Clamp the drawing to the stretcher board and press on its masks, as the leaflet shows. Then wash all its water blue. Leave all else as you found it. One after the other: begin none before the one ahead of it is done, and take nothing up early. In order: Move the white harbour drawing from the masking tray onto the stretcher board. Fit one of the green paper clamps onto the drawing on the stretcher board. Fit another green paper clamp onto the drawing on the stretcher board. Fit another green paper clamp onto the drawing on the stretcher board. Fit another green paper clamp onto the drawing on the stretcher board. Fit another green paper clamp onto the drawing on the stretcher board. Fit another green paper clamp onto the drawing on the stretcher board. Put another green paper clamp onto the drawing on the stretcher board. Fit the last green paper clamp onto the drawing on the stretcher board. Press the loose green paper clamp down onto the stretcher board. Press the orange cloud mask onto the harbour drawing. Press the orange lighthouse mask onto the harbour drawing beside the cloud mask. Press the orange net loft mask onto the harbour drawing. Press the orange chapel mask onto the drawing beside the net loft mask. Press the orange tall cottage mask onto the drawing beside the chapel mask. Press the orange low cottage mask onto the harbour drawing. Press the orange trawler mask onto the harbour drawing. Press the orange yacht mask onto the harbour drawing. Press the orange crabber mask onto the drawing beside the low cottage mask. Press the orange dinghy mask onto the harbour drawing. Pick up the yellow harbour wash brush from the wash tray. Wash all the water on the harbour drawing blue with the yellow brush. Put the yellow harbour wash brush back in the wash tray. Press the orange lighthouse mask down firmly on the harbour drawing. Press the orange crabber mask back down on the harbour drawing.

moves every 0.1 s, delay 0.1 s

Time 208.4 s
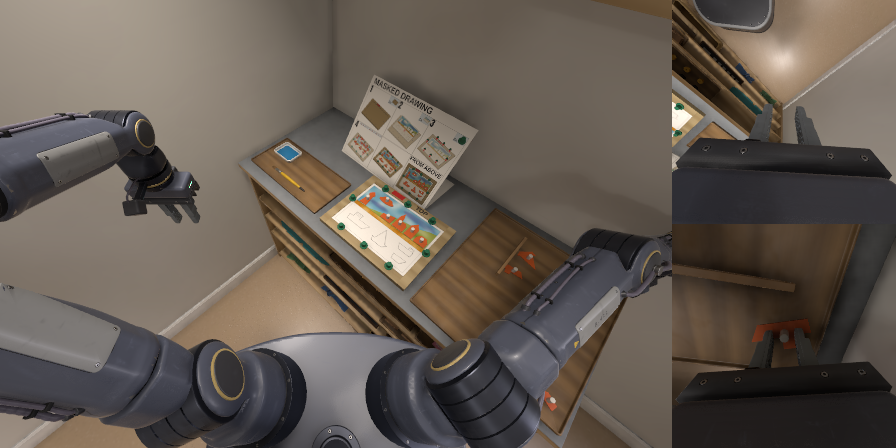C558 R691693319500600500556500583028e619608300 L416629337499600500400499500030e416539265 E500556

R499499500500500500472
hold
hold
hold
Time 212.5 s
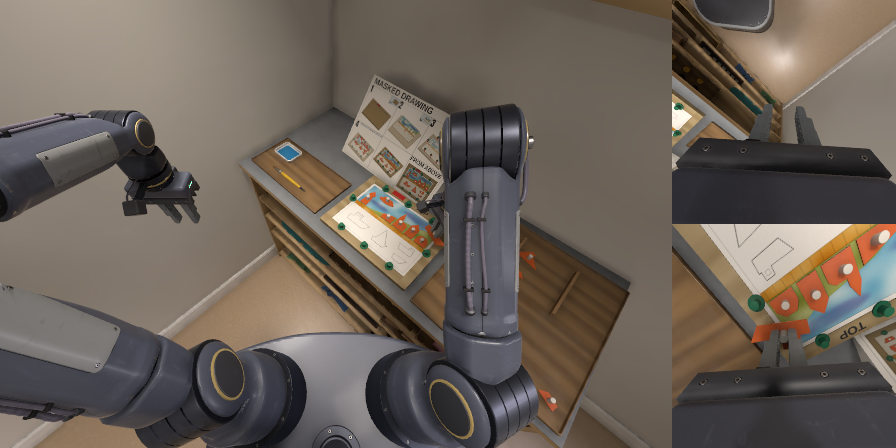C558 R571679360500600500468500595010e542562317 L416629337500600500400500500030e417538265 E500556

R447500517501488500500
R446500517501488500500e468509499
R447500518500488500500e468512500
R447500518500488501500
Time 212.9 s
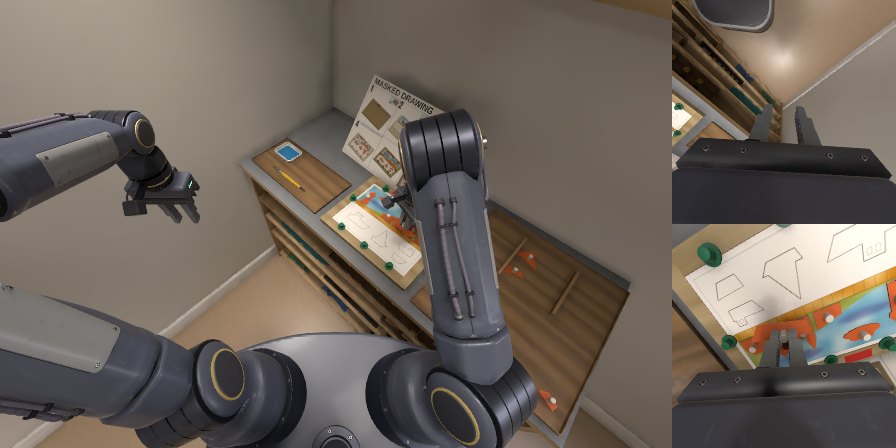C558 R551680367500600500454500589010e532564316 L416629337500600500400500500030e417538265 E500556

R447500518501489501500
R448500517501489500500
R456500514500490500500
R466500511500492501500
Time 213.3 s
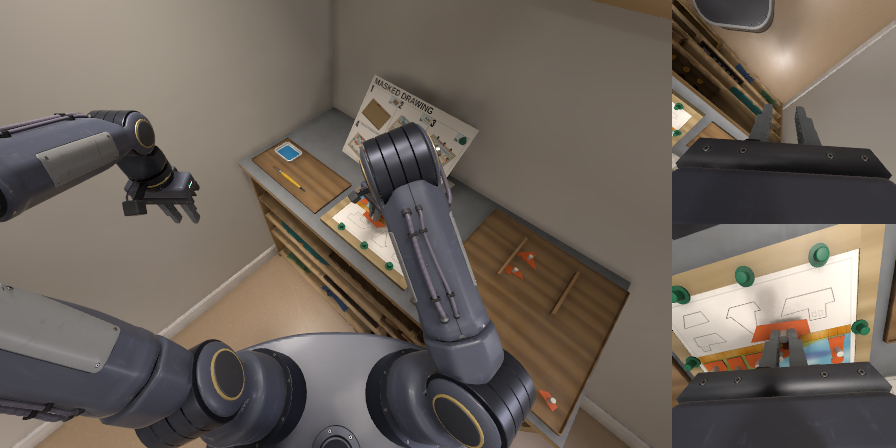C558 R528680375500600500440500580010e521569316 L416629337500600500400500500030e417538265 E500556

R482500506
R494499501
hold
R501499499500499500500
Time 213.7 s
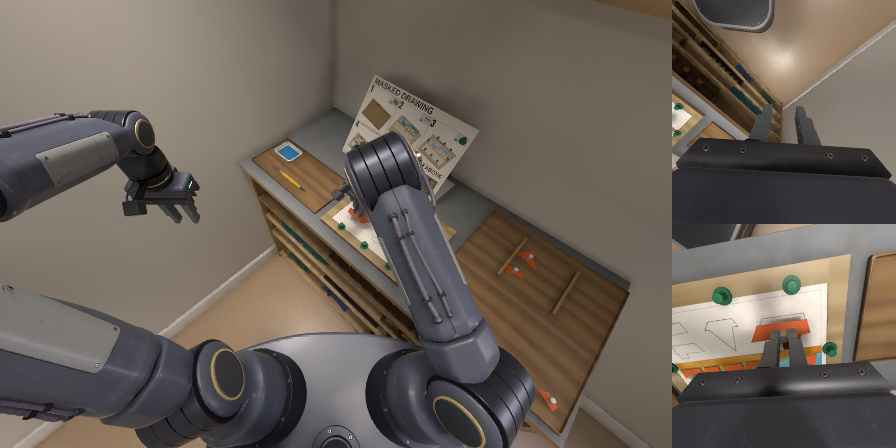C558 R519680378500600500434500575010e517572316 L416630336500600500400500500030e417538265 E500556

hold
R501501499
R502509500
R503516502
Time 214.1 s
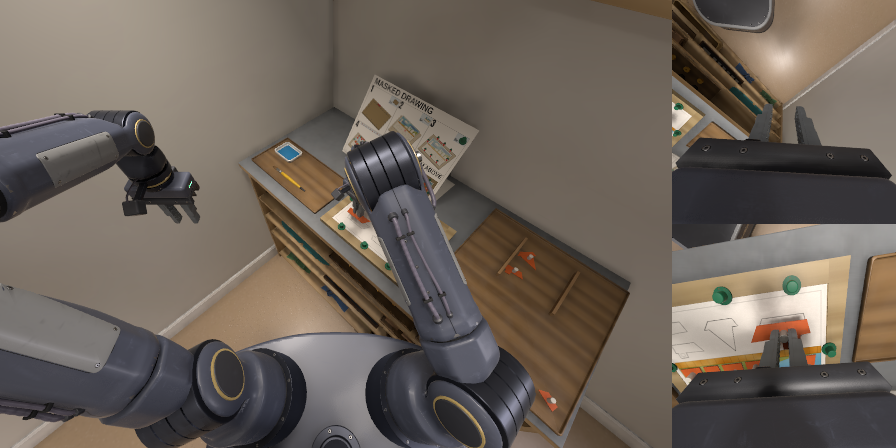C558 R519680378500600500433500575010e517572316 L416630337500600500400500500030e417538265 E500556

R503517501
R502514500
R501510499
R500507499501500500510
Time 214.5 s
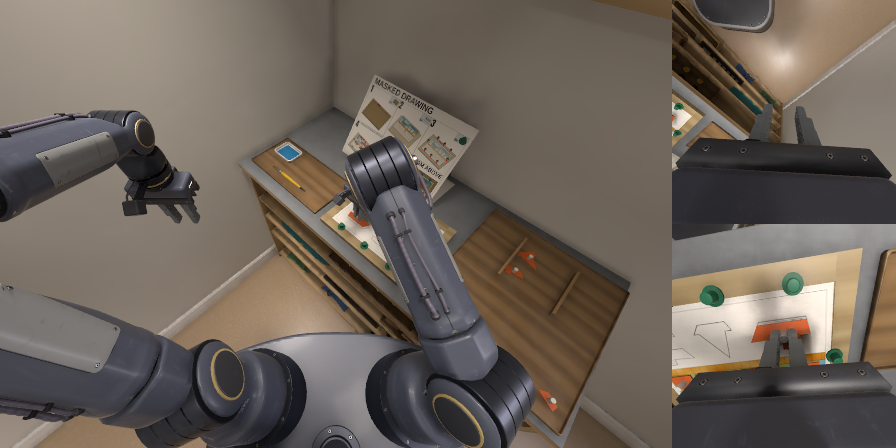C558 R519687378500600500434500575010e517577319 L416630337500600500400500500030e417538265 E500556

R501503499500500500508
hold
hold
hold
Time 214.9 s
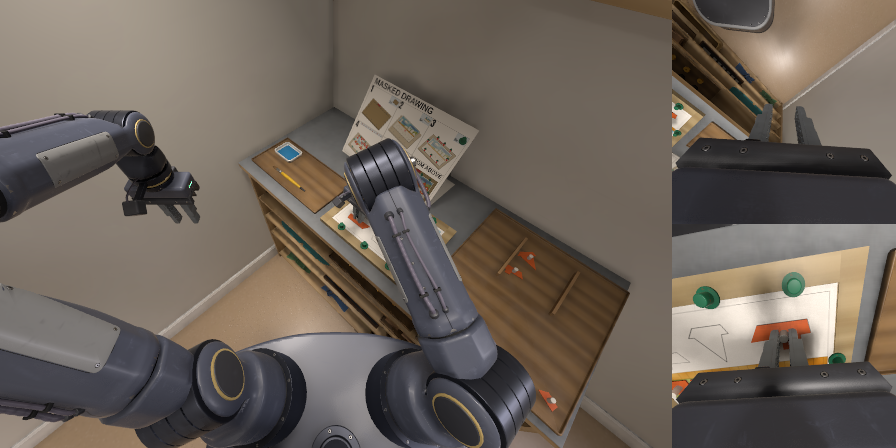C558 R519689379500600500433500575018e517578320 L416630336500600500400500500030e417538265 E500556

hold
hold
R500500499
R500501499
hold
R501502499
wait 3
R501501499
hold
R501500499
hold
R501499499
L501499499
hold
R500501499
hold
R501502499
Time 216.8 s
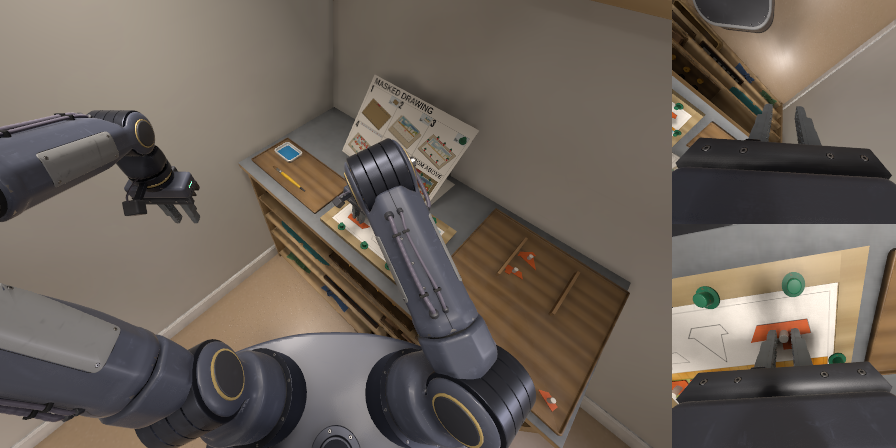C558 R519689379500600500433500575018e517578320 L416629337500600500400500500030e417538265 E500556

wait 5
R501501499
hold
R500500499
hold
R501498499
R501495499
R501486499
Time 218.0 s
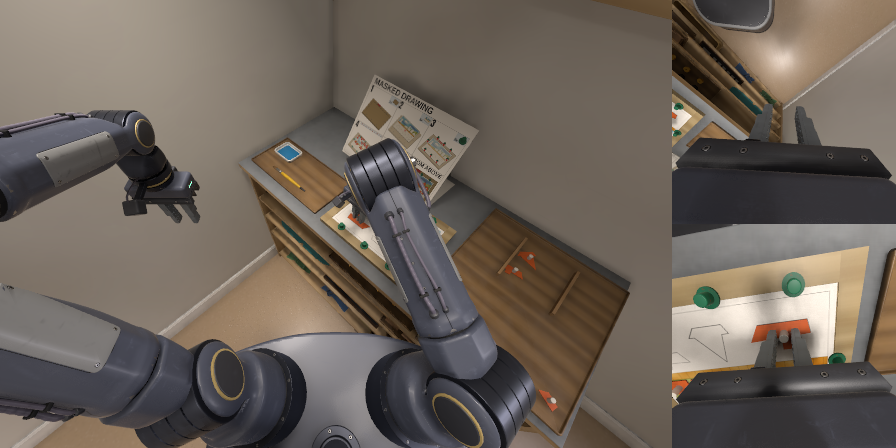C558 R519688378500600500433500575018e517578320 L416630337500600500400500500030e417538265 E500556

R503477499501500500510
R514475496501501500500e504483492
R527478492500503500500
R542488489499504500500
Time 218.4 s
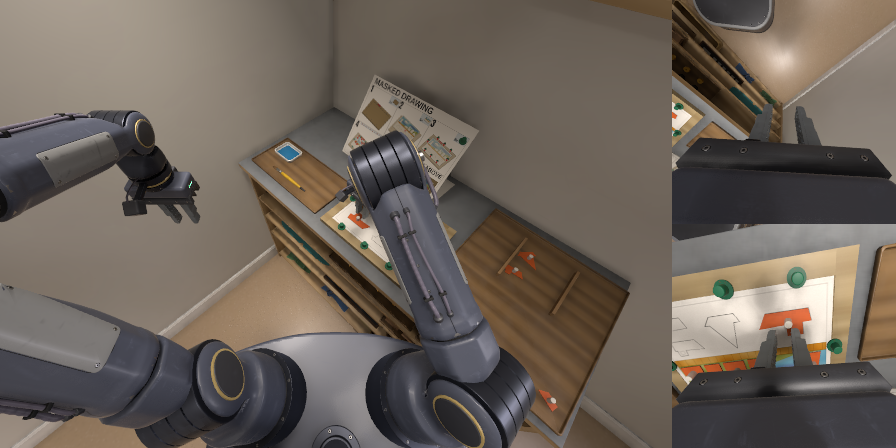C558 R523680378500600501434500575018e518573317 L416630337500600500400500500030e417539265 E500556

R552496487500505500500
R556501485500506500500
R554501485500505500500
R557501485500505500500
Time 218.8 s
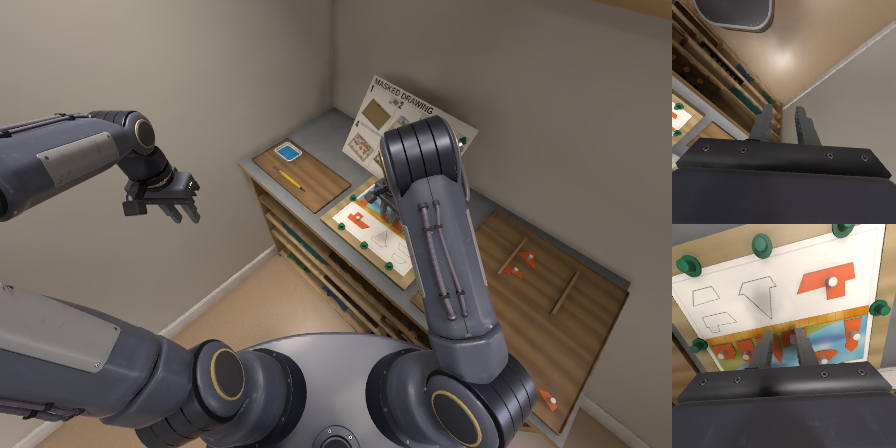C558 R544679372500600500440500580028e528566317 L416630337500600500400500500030e417539265 E500556

R556501485500506500500
R556502484500506500500
R554501485500505500500e528500503
R554501486500506500500
